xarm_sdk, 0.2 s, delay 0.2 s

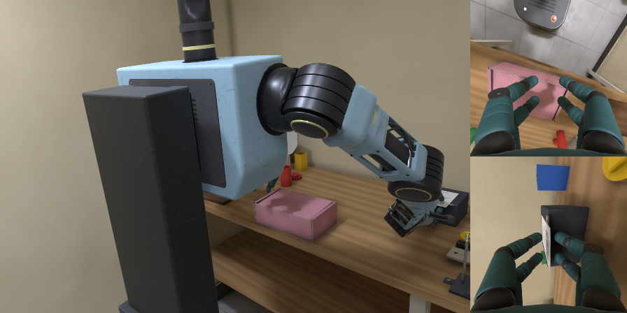R 684 -260 876, 98 -8 -17, -17 1 -99, 18, tips 18 -17 131, 19 17 131, -19 17 131, -19 -17 131. L 383 145 966, 3 1 -100, -26 97 0, 30, tips 18 23 131, 19 -23 131, -19 -23 131, -19 23 131. Base. Camera -438 -531 1410, 69 66 -31, 66 -74 -10
right.set_servo_cartesian([684.1, -260.3, 875.7, -99.8, -0.1, -94.7])
right.set_gripper_position(133)
right.move_thumb(18.4, -16.9, 131.1)
right.move_index(18.6, 16.8, 131.2)
right.move_middle(-18.6, 17.1, 131.1)
right.move_ring(-18.6, -17.1, 131.2)
left.set_servo_cartesian([383.0, 144.8, 966.2, -180.0, 2.0, -165.1])
left.set_gripper_position(231)
left.move_thumb(18.2, 23.4, 131.5)
left.move_index(18.6, -23.2, 131.4)
left.move_middle(-18.6, -22.7, 131.3)
left.move_ring(-18.6, 22.7, 131.3)
base.move(0.0, 0.0, 0.0)

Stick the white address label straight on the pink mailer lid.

right.set_servo_cartesian([684.1, -260.1, 875.7, -99.8, -0.1, -94.7])
right.set_gripper_position(19)
right.move_thumb(18.4, -8.9, 131.1)
right.move_index(18.6, 8.9, 131.2)
right.move_middle(-18.6, 9.2, 131.1)
right.move_ring(-18.6, -9.2, 131.2)
left.set_servo_cartesian([383.0, 144.7, 966.2, -179.9, 1.9, -165.1])
left.set_gripper_position(232)
left.move_thumb(18.2, 23.5, 131.5)
left.move_index(18.6, -23.3, 131.4)
left.move_middle(-18.6, -23.5, 131.4)
left.move_ring(-18.6, 22.9, 131.3)
base.move(0.1, 0.1, 0.0)
